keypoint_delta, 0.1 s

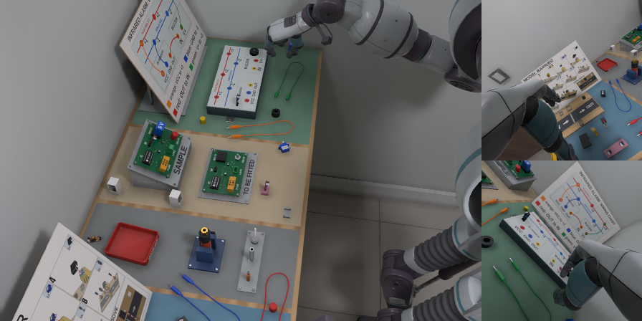R 124 1002 1267, -2 96 29, -99 -4 9, 16, tips 22 32 152, 23 83 154, 8 54 92. L -21 834 209, 0 100 0, 97 0 -23, 119, tips 21 13 152, 30 -130 154, 6 -130 154. Base. Camera 1091, 0 77 64, 100 0 0

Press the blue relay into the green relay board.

R519510554520498501507497515t500495501i499505501m500500502 L500500500500500500500500500 B500500500
